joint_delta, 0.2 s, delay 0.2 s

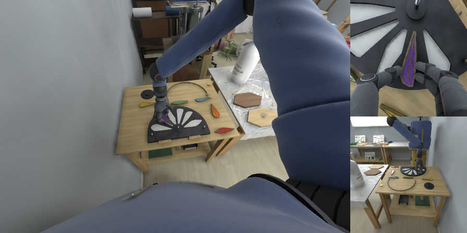R joints 108 9 -129 111 -50 5 50, 632 45 42, -1 2 -100, -75 67 2, 32, tips 0 -28 176, 15 27 178, -15 27 178. Torso joints 697. Base. Head -4 54. Camera 131 -8 723, 59 -4 -81, -7 -100 0

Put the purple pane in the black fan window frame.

R498500500500500497501501t500498500i500502500m500502500 B500500500
